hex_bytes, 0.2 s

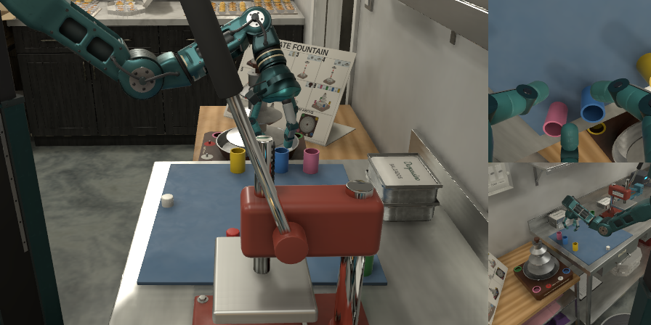R 80 459 1099, 10 99 -1, -42 5 91, 46, tips 0 -31 153, 27 16 152, -27 16 152. Base. Camera 1458, 0 43 90, 100 0 0

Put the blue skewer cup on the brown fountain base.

7FD804802800800800B0380080080080080080080080080083680394C
